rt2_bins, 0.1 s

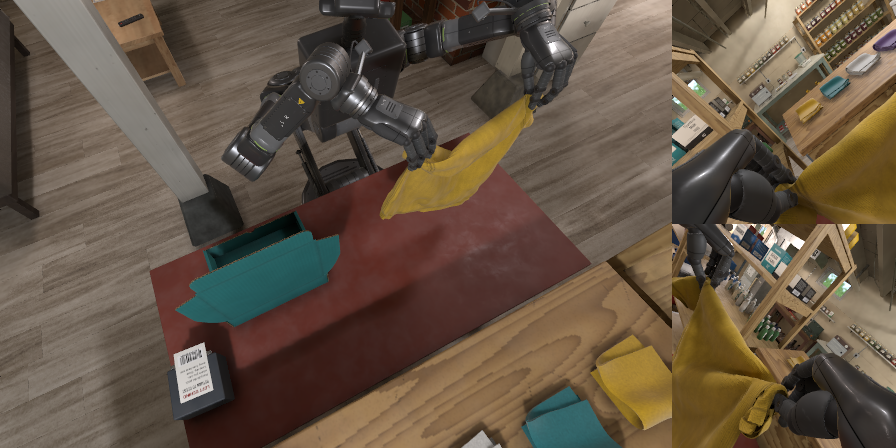R 545 -137 424, 26 23 -94, 72 60 35, 0, tips 24 57 119, 21 72 125, 6 42 122, -12 55 122, -27 57 110. L 545 152 425, 34 -3 -94, -93 9 -35, 0, tips 14 -37 125, 22 -50 126, 2 -49 127, -12 -47 122, -27 -49 110. Base. Camera 873 -437 932, -45 18 -88, 44 90 -5

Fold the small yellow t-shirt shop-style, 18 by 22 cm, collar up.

0 129 131 128 127 128 128 255 128 128 128 128 128 128 128 128 128 128 128 128 128 128 128 129 131 127 127 128 128 255 128 128 128 128 128 128 128 128 128 128 128 128 128 128 128 133 143 128
